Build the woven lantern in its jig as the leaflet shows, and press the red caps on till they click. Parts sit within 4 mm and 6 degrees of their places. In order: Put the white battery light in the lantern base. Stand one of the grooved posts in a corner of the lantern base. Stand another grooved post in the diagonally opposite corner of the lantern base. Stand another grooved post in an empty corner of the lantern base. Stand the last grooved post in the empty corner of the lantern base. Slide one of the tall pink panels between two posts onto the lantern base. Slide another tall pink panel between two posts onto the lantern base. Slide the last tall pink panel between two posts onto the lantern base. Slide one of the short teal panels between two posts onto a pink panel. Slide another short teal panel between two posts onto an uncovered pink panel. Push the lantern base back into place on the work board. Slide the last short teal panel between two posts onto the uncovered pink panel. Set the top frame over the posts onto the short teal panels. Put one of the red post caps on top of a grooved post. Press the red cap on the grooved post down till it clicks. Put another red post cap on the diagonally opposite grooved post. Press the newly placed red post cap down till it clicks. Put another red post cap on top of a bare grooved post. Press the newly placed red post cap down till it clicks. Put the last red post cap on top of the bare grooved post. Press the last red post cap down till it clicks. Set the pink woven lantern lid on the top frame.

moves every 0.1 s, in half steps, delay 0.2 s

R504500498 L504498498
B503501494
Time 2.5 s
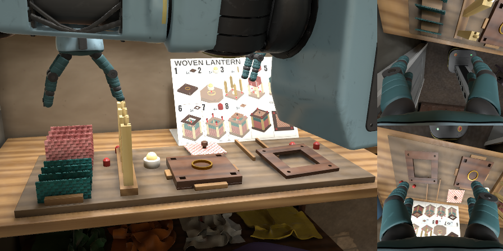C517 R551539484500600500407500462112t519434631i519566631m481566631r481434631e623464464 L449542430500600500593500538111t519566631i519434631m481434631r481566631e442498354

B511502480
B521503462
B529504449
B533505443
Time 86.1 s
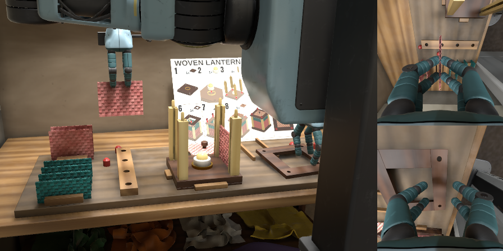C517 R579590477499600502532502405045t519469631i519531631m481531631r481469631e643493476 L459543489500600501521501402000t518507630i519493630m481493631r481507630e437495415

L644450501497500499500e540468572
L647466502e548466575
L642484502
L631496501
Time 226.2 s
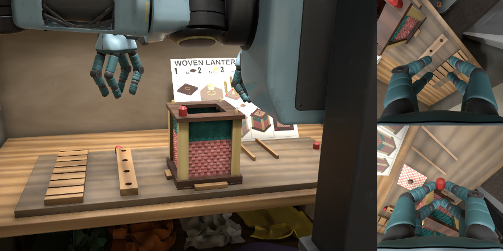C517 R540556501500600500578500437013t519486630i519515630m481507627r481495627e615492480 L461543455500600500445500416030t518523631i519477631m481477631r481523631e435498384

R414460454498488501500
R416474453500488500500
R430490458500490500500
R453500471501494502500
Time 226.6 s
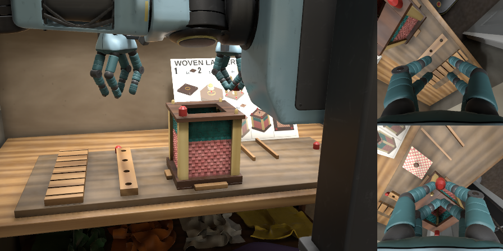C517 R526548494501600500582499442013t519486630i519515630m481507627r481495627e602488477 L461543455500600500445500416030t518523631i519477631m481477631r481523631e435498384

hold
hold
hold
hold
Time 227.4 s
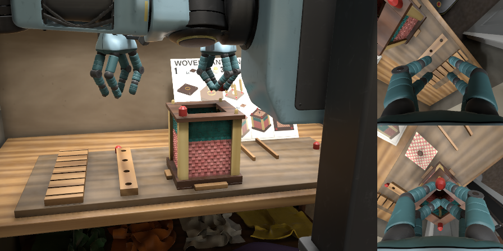C517 R518548490500600500584500445013t519486630i519515630m481507627r481495627e593488474 L461543455500600500445500416030t518523631i519477631m481477631r481523631e434498384

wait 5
R504502498
R503506496
R501510497
R501512497
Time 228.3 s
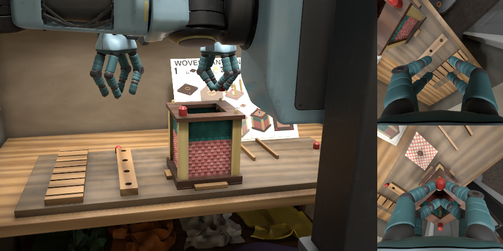C517 R518548490500600500584500445013t519486630i519515630m481507627r481495627e593488474 L461543455500600500445500416030t518523631i519477631m481477631r481523631e434498384

R501512497
R501514497
R501514497
R501514497
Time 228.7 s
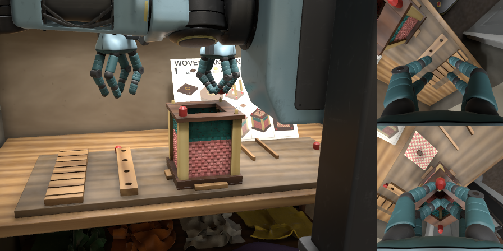C517 R518550489500600500584500445013t519486630i519515630m481507627r481495627e593489474 L461543455500600500445500416030t518523631i519477631m481477631r481523631e434498384

R501514497
R501514497
R503512496
R503512496
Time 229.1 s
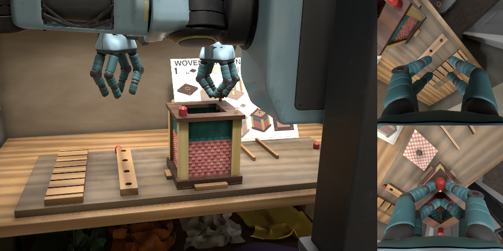C517 R518553489500600500584500445013t519486630i519515630m481507627r481495627e593490474 L461543455500600500445500416030t518523631i519477631m481477631r481523631e434498384

R503512496
R504514498
R504512498
R504498498
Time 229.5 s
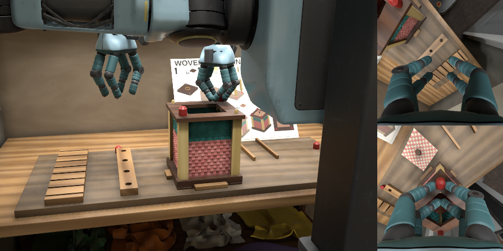C517 R518555489500600500584500445013t519486630i519515630m481507627r481495627e593491474 L461543455500600500445500416030t518523631i519477631m481477631r481523631e434498384

R502496499
hold
hold
hold
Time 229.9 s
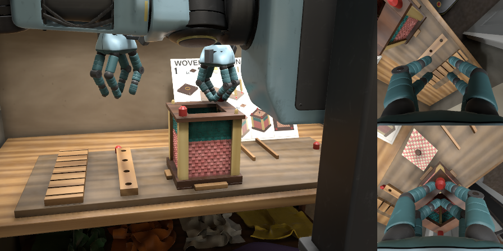C517 R518555489500600500584500445012t519486630i519515630m481507627r481495627e593491474 L461544455500600500445500416030t518523631i519477631m481477631r481523631e434498384

hold
Rt500506498i500490497m500496498r500504498
Rt500501500i500499500m500499500r500501500
Rt500498500i500502500m500502500r500498500
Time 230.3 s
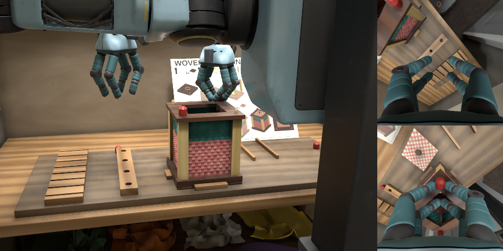C517 R518555489500600500584500445013t519486630i519515630m481507627r481495627e593491474 L461543455500600500445500416030t518523631i519477631m481477631r481523631e434498384

Rt500496500i500503500m500504500r500496500
Rm500503500r500497500
hold
Ri500499500m500504502r500495502
Rt500499500i500501500m500506502r500493502
R504494498m500507503r500492503
R504482498m500506502r500493502
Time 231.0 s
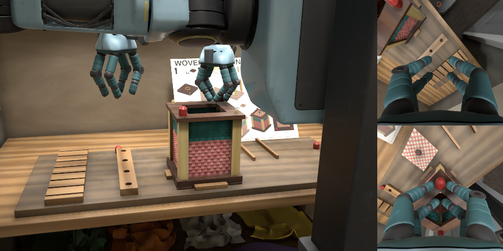C517 R517555489500600500584500445020t519482631i519519631m481511628r481491628e593491474 L461543455500600500445500416030t518523631i519477631m481477631r481523631e434498384

R503472496t500501500i500497500m500501501r500499501
R503466496t500508498i500487496m500489497r500511497
R503470496t500501500i500497500m500498500r500502500
R502480499t500509497i500486495m500486495r500514495
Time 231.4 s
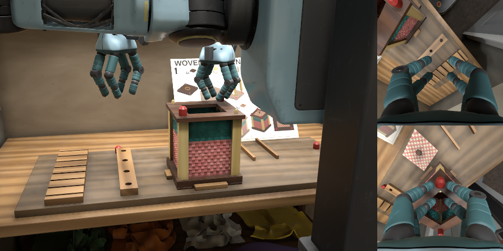C517 R518552489500600500584500445021t519481631i519519631m481517630r481483630e593490474 L461543455500600500445500416030t518523631i519477631m481477631r481523631e434498384

Rt500498501i500504502m500505502r500495502
hold
Rt500500502i500501503m500501503r500499503
R503498496m500498501r500502501
